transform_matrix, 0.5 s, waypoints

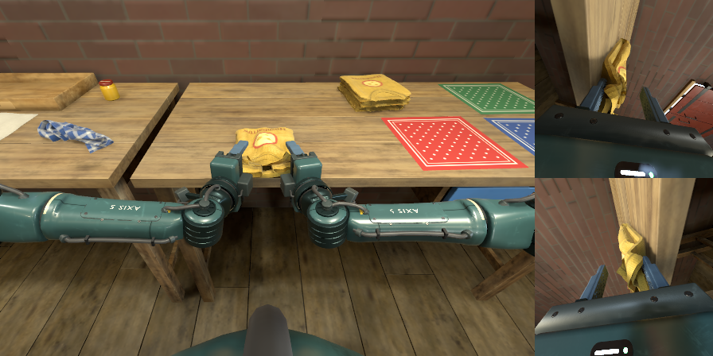R 551 -53 866, 97 20 -13, -12 -3 -99, 60. L 549 56 868, 97 -22 -13, 13 -2 99, 60. Base. Head 0 42. Camera 113 0 1202, 74 0 -67, 0 -100 0
right matrix: 0.201 -0.124 0.972 0.551 -0.980 -0.030 0.199 -0.053 0.005 -0.992 -0.127 0.866; gripper: 0.060
left matrix: 0.220 0.130 0.967 0.549 0.975 -0.015 -0.220 0.056 -0.014 0.991 -0.130 0.868; gripper: 0.060
base: 0.000 0.000 0.000
head: 0.001 0.733

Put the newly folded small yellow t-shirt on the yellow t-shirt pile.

right matrix: 0.201 -0.122 0.972 0.551 -0.980 -0.029 0.199 -0.053 0.004 -0.992 -0.125 0.866
left matrix: 0.218 0.262 0.940 0.552 0.976 -0.045 -0.214 0.055 -0.013 0.964 -0.266 0.861; gripper: 0.038
head: 0.001 0.736
